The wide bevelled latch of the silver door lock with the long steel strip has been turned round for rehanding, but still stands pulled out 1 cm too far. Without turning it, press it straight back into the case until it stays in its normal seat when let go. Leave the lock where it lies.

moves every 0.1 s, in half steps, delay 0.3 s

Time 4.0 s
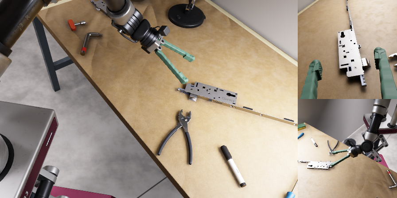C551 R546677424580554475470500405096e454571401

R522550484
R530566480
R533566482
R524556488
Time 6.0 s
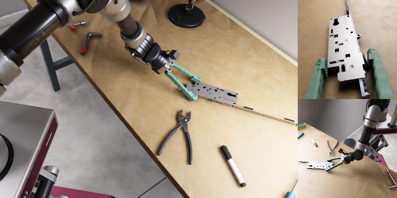C551 R556697420580555475471500404062e463588404

R498502496500502500534
hold
R497496498
R494486501501500498500
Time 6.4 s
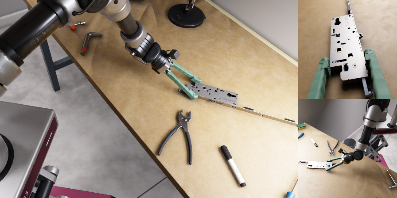C551 R557697419580555475470499405074e463588404

R480460503
R467434508e491460489
R451420514e481446489
R441420517e478446486
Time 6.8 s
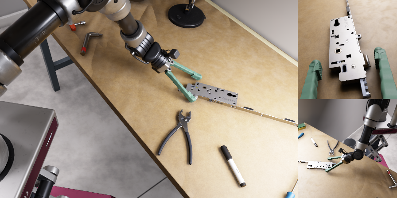C551 R555694420580554475470500404096e462585403

R447436516
R460460511
R478480506
hold
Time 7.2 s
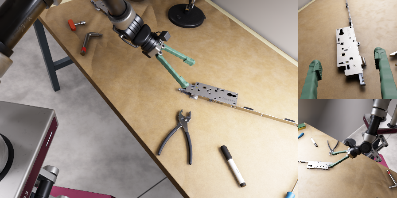C551 R545678423580555476471501404096e453570402

hold
hold
hold
hold
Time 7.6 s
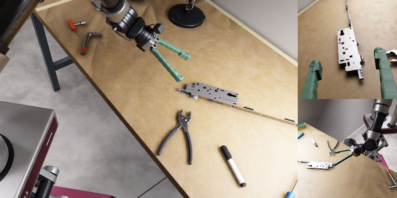C551 R542675424580555475470500404096e451569401

R497498498
hold
R498498499
hold
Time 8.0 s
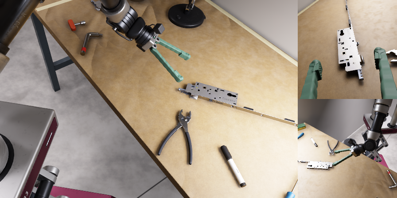C551 R542675424580555475470500405096e451568401

hold
hold
hold
hold
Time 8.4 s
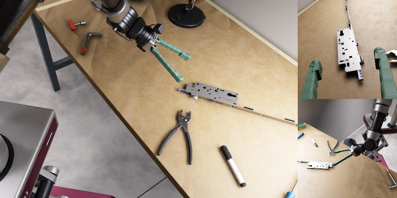C551 R542675424580555475470500405096e451568401

hold
hold
hold
hold
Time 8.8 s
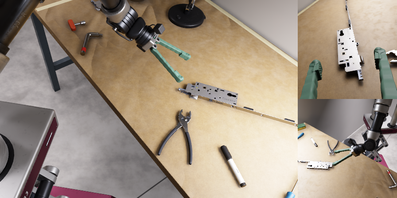C551 R542675424580555475470500405096e451568401

hold
hold
hold
hold
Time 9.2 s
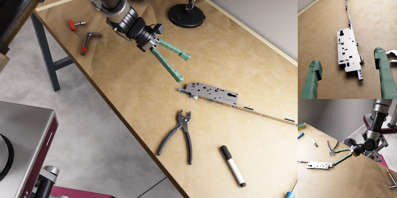C551 R542675424580555475470500405096e451568401

hold
hold
hold
hold
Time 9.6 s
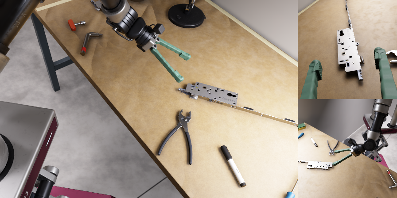C551 R542675424580555475470500405096e451568401

done
